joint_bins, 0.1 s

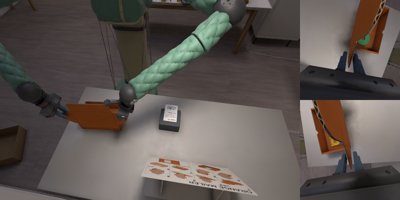R joints 90 40 -113 94 105 -53 -49, 810 -144 189, -4 34 -94, 100 9 -1, 21. L joints 94 42 -118 100 101 -46 -34, 784 147 190, 2 -34 -94, -100 -9 1, 19. Torso joints 873. Base. Camera 1189 375 959, -56 -10 -82, -13 99 -3

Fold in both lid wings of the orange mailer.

128 128 128 128 127 128 129 40 128 128 128 128 128 128 128 37 128 128 128 128
